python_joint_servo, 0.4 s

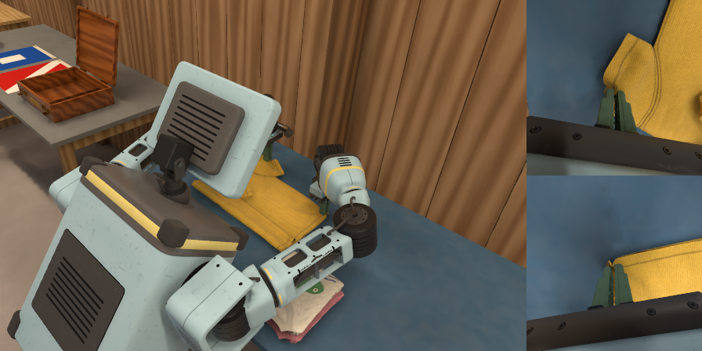R joints 140 20 -99 73 -80 87 -37, 635 -114 22, 5 0 -100, -100 1 -5, 5. L joints 139 18 -99 48 100 -91 -61, 708 202 41, 5 0 -100, -100 1 -5, 4. Torso joints 229. Base. Camera -249 -646 872, 60 55 -58, 69 -73 3
right.servo_j([2.444, 0.347, -1.734, 1.273, -1.394, 1.516, -0.652])
right.gripper.move(0.005)
left.servo_j([2.424, 0.310, -1.725, 0.832, 1.741, -1.583, -1.070])
left.gripper.move(0.004)
torso.move(0.229)
base.move(0.000, 0.000, 0.000)

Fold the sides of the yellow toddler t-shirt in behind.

right.servo_j([2.475, 0.384, -1.732, 1.373, -1.434, 1.485, -0.588])
right.gripper.move(0.006)
left.servo_j([2.479, 0.406, -1.704, 1.039, 1.719, -1.572, -0.958])
left.gripper.move(0.005)
